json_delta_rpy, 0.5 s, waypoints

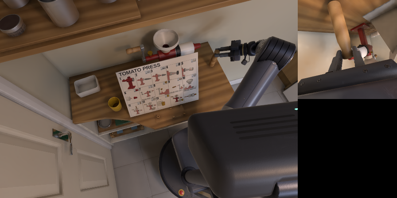R 527 -214 136, 45 78 -43, -87 50 0, 28. Base. Camera -21 281 974, 41 -4 -91, -25 -97 -7

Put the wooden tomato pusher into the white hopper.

{"arm": {"position": {"x": 8.7, "y": 69.4, "z": 174.7}, "rotation": {"roll": 9.2, "pitch": -3.7, "yaw": 7.0}, "grip": 0.01}}
